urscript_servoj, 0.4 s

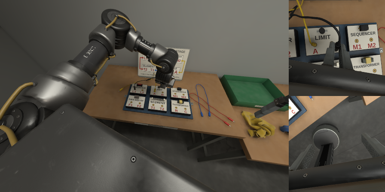R joints -40 139 57 122 -73 31 165, 436 -303 340, 0 0 -100, 0 -100 0, 110. L joints 102 15 -116 105 -66 -27 2, 601 127 153, 54 2 -84, 5 -100 0, 11. Torso joints 803. Base. Head 28 53. Camera 116 35 641, 54 29 -79, 47 -88 0
servoj([-0.7064, 2.4219, 0.9879, 2.1292, -1.2737, 0.5443, 2.8737]) # right
rq_move(0) # right
servoj([1.7743, 0.2602, -2.0216, 1.8335, -1.1514, -0.4785, 0.0277]) # left
rq_move(228) # left
set_torso([0.803])
set_base([0.000, 0.000, 0.0000])
set_head([0.4893, 0.9180])

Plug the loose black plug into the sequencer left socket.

servoj([-0.7054, 2.4237, 0.9892, 2.1286, -1.2737, 0.5466, 2.8751]) # right
servoj([1.6424, -0.0267, -2.1302, 1.5845, -1.1434, -0.8134, 0.1769]) # left
rq_move(255) # left
set_base([0.000, 0.000, -0.0002])
set_head([0.4870, 0.9180])
